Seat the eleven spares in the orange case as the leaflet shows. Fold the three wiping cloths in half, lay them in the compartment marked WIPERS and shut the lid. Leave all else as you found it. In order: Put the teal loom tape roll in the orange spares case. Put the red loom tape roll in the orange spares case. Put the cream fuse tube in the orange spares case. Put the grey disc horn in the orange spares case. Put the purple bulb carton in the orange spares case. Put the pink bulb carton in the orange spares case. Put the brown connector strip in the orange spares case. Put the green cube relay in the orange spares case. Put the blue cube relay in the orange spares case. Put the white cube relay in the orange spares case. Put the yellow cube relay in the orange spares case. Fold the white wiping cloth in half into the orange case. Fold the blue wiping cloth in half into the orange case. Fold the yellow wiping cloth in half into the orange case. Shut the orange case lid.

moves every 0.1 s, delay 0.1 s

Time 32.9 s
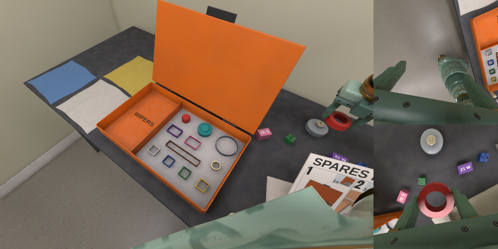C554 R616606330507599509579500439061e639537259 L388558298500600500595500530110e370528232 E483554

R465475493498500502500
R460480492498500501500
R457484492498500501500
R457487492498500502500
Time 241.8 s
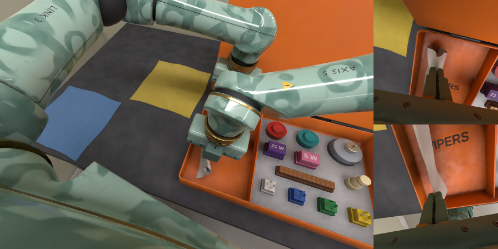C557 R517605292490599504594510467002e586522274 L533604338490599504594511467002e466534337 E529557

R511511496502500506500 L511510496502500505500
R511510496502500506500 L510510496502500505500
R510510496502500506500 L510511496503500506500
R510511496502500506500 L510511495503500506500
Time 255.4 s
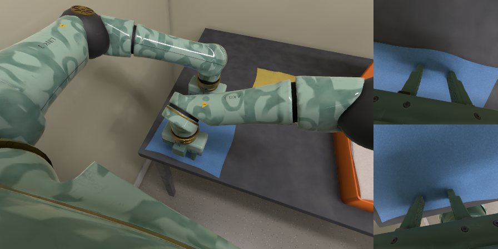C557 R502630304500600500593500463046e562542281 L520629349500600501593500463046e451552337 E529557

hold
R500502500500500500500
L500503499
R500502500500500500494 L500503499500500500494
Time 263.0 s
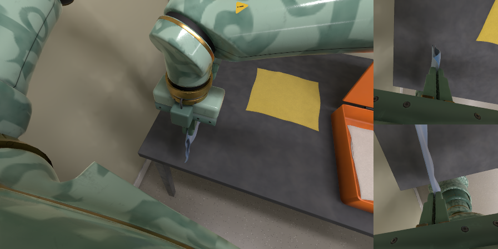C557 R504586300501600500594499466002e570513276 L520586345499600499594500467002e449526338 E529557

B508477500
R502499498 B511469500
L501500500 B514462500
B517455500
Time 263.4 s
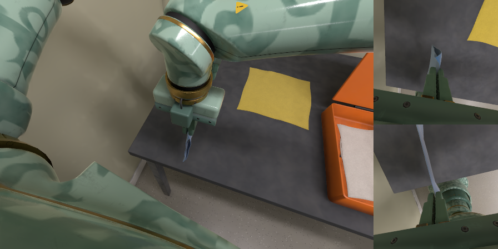C557 R505586300501600500594499466002e570513276 L520586345500600499594500467002e449526338 E529557

B519449500
B520445500
B522441500
B523438500
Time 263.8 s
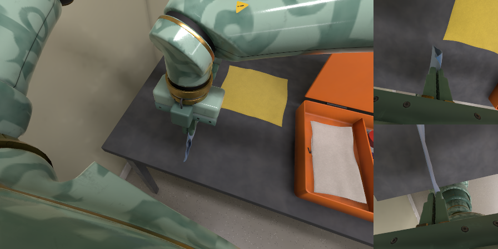C557 R504586300501600500594499466002e570513276 L520586345499600499594500467002e449526338 E529557

B523437500
B523436499
B523437499
B523439500
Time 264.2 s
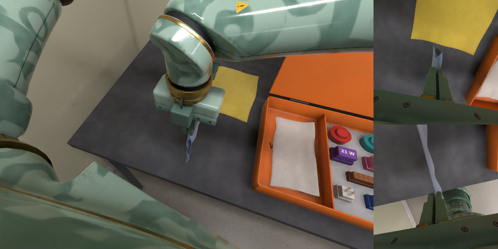C557 R504586300501600500594499466002e570513276 L520586345499600499594500467002e449526338 E529557

B522441500
B520445500
B518450500
B516455500
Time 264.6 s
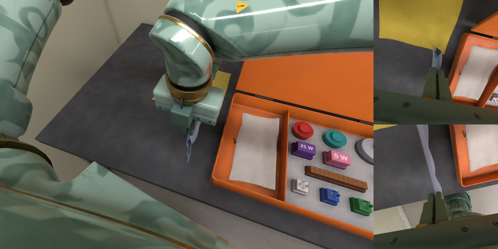C557 R504586300501600500594499466002e570513276 L520586345499600499594500467002e448526338 E529557

B514462500
B512470500
B509477500
B505485500
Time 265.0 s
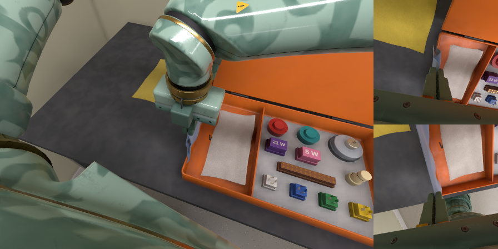C557 R504586300500600500594500466002e569513276 L520586345499600499594500467002e448526338 E529557

B502493500
hold
hold
hold
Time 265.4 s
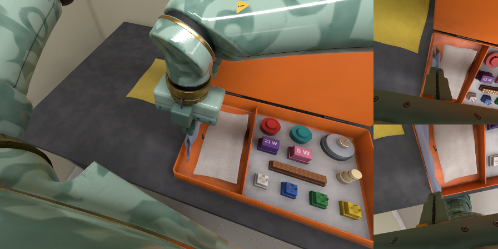C557 R504586300501600500594499466002e570513276 L520586345499600499594500467002e449526338 E529557

hold
L500499499
hold
hold
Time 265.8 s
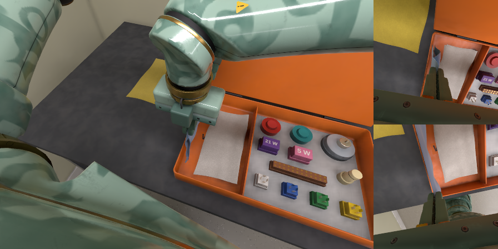C557 R504586300501600500594499466002e570513276 L520586345499600499594500467002e448526338 E529557

hold
hold
hold
hold
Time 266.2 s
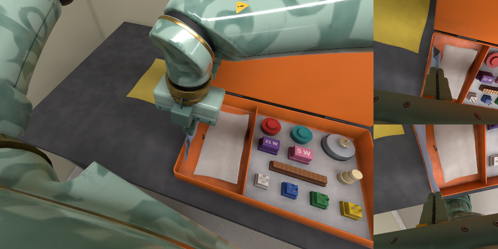C557 R504586300501600500594499466002e570513276 L520586345499600499594500467002e448526338 E529557

hold
hold
hold
hold
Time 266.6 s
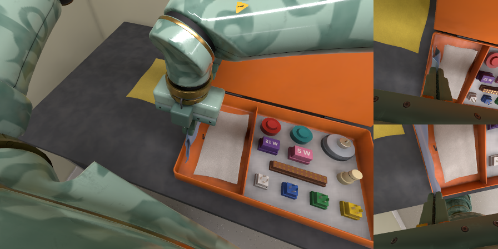C557 R504586300501600500594499466002e570513276 L520586345499600499594500467002e448526338 E529557

hold
hold
hold
hold
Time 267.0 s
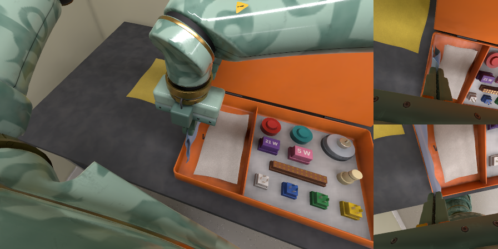C557 R504586300501600500594499466002e570513276 L520586345499600499594500467002e448526338 E529557

hold
hold
hold
hold
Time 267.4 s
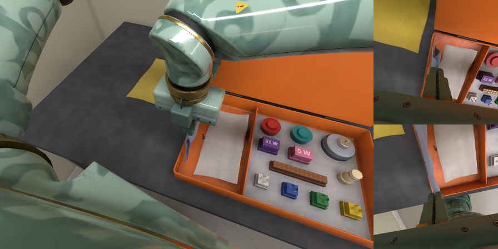C557 R504586300501600500594499466002e570513276 L520586345499600499594500467002e448526338 E529557

hold
hold
R501503499 L501503499
R502506498 L502507498
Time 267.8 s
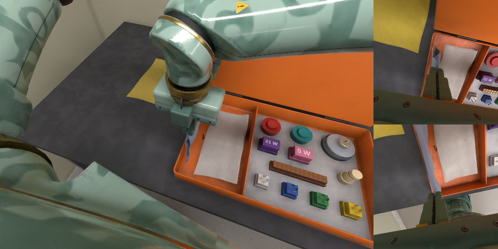C557 R504586300501600500594499466002e570513276 L520586345499600499594500467002e448526338 E529557

R502510497500499501500 L503510498
R502514497 L503513498501500499500
R502515498 L502515498
R501515498 L501515499
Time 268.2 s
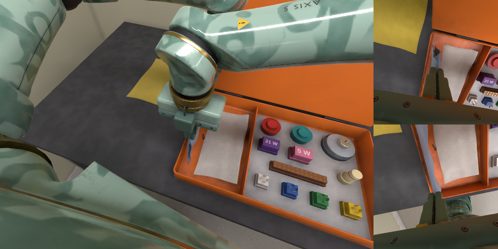C557 R505591299500600500594500467002e571515277 L521591344500600499594500467002e449528338 E529557

R501515499 L501515499
R501515499 L502515499
R504514497501500501500 L505513498501500501500
R508511496501500502500 L508511496502500503500
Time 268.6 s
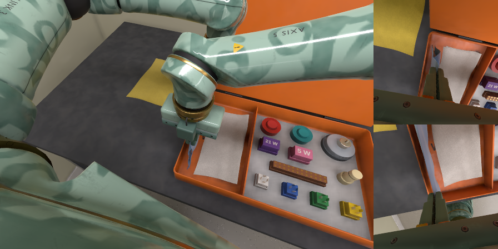C557 R506598299500600500594500467002e571519278 L522598344500600500594500467002e450532338 E529557

R511509495501500503500 L512508495502500503500
R513509495501500504500 L513508495501500503500
R513508495501500504500 L512508496501500503500
R512508495501500504500 L511509496502500503500
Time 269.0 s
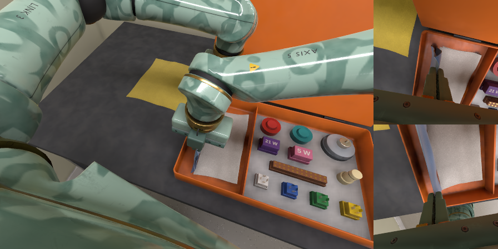C557 R511603297496600502594505467002e578522277 L527602342495600501594505467002e458534338 E529557

R511509495501500503500 L511509495502500503500
R511510495501500503500 L511510495501500503500
R510511496501500503500 L511510496501500503500
R510511496501500503500 L511510496502500503500
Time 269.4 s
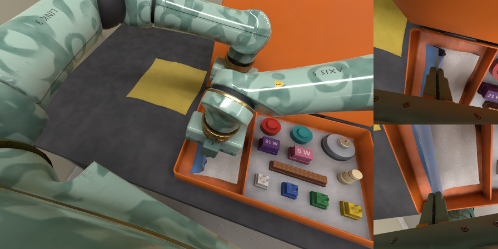C557 R516607295490599503594510467002e586526275 L532607340490599503594510467002e466536337 E529557

R511511496501500503500 L510511496502500503500
R511510495501500503500 L510511496501500503500
R510510496501500503500 L510510496501500502500
R510511496501500503500 L510510496502500502500
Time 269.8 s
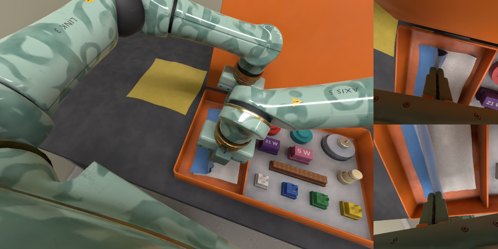C557 R521612294486599505593515467002e592529272 L536612339485599505593515467002e474538334 E529557

R510511495501500502500 L510511496501500502500
R511511495501500502500 L511510495501500502500
R511511496501500502500 L511510496501500502500
R510510496501500502500 L510511496501500502500
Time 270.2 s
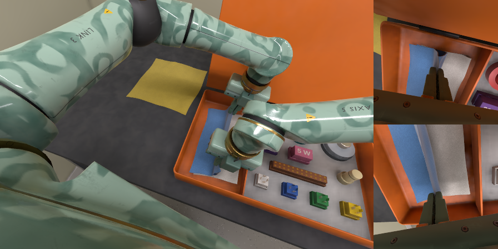C557 R525617292482598506592519467002e598533269 L541616337482598506593519468002e482542332 E529557

R511510495501500502500 L510510496501500502500
R511509495501500502500 L511508495501500502500
R512506495500500502500 L513506494501500502500
R514504495500500502500 L514504495
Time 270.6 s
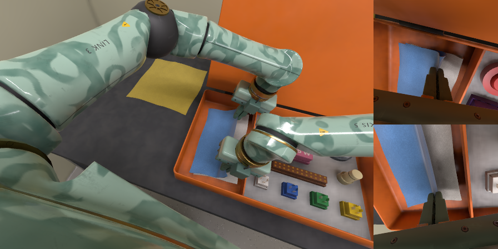C557 R530622290479597508592523467002e604536265 L546621335479597507592523468002e489545328 E529557

R511502495 L511502496501500501500
R507501496 L507501497
R504500498 L503500498
L501500499
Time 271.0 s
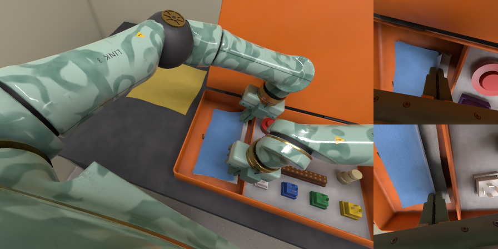C557 R535623288477597508591524468002e608537261 L551622334477597508592525468002e495547324 E529557

hold
hold
R500500500501500501512 L500499500500500500512
hold
R500500499500500500500
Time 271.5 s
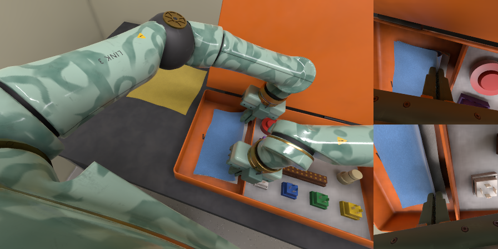C557 R535623288477597508591525468014e609537261 L551623334477597508592524468014e495547323 E529557

hold
R499499500
hold
R500498500 L500498499
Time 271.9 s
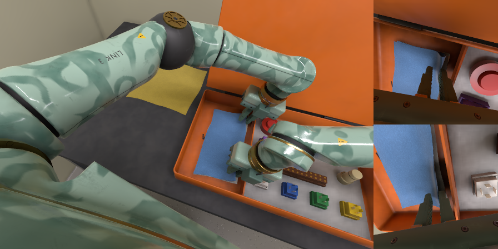C557 R535623288477597508591525468014e609537261 L551623334477597508592524468014e495547323 E529557

R502493499 L501493499
R503486498 L503486499
R503477498499499498500 L503477499499501498500
R501470499498499495500 L501470499498501495500
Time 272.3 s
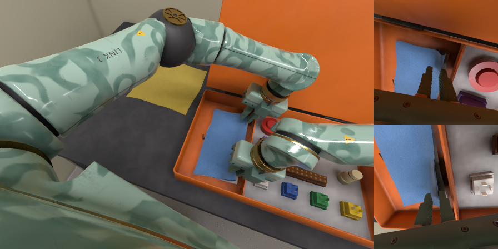C557 R536620288477597508591525468014e610535260 L552619333477597508592524468014e495545323 E529557

R494469501497500491500 L495469501497500491500
R488473503496500489500 L488472504496500489500
R479481506497500491500 L479480507496500492500
R472490509499500495509 L473490509498500496509
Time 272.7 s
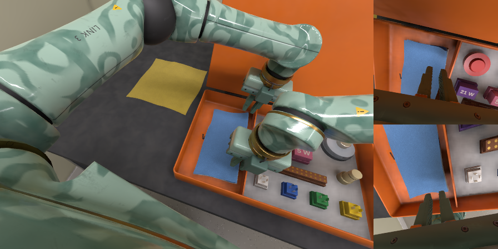C557 R534608289488599504594513468014e603523264 L550607334489599504594512467014e485538330 E529557

R470495510499500497500 L471496509499500498500
R469497509499500498510 L469498510499500498510
R469498510499500498500 L468498510499499498500
R469499510499500498509 L468498510499499498509
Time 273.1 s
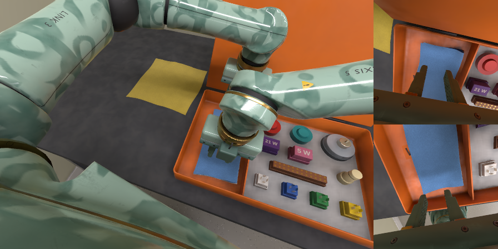C557 R521604293494600502594506467033e588521272 L537604338495600502594506466033e469536336 E529557

R469499510500500498500 L469498510499500498500
R470498509500500498510 L471498509499500498510
R475498507500500498500 L476499507499500498500
R483499505500500499500 L483499505
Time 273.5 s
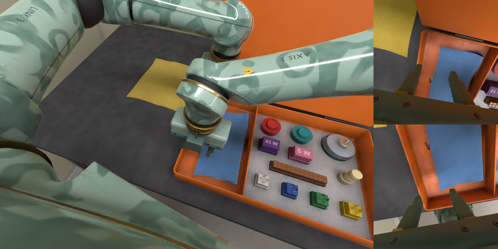C557 R508604297498600501594502467052e574522278 L524603343498600501594502467052e453536338 E529557

R492499502 L491499503
R498499500
L500500499500500500500
hold
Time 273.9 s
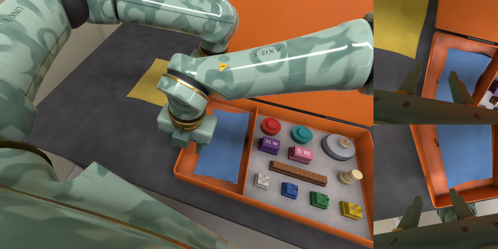C557 R503604298499600500594501467052e568522279 L519603344499600500594501467052e448536338 E529557

L500499500 B500501500
B502507500
B506519500
B510532500
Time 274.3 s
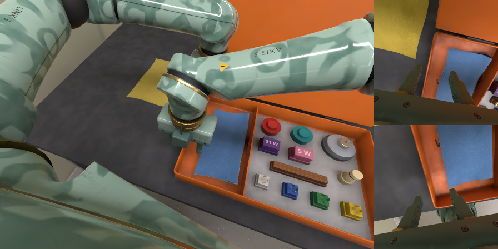C557 R503604299499600501594501467052e568522279 L519603344499600500594501467052e447536339 E529557

B514543500
B516551500
B517556500
B517557500
